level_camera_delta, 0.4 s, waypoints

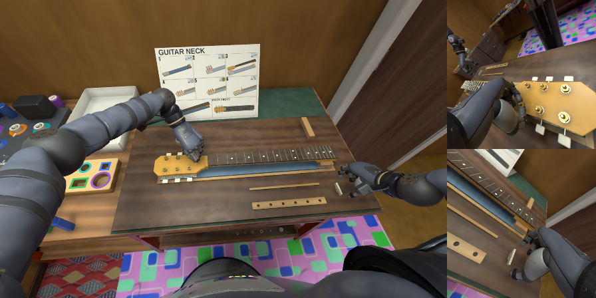R 407 586 278, 0 100 0, -7 0 100, 36, tips 15 11 125, 15 82 126, 6 43 74, -10 40 66, -22 39 60. L -119 587 387, 2 100 -2, -72 2 70, 3, tips 18 -33 107, 19 -60 108, 6 -43 74, -10 -40 66, -21 -39 60. Base. Head -9 54. Camera 1492, 0 81 59, 100 0 0

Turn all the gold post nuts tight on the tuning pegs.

R500500500500500500501t500500500i500500500m500500500r500500500l500500500 L501501499500500500497t501494496i502511495m500500499r500500498l500500499 B500500500
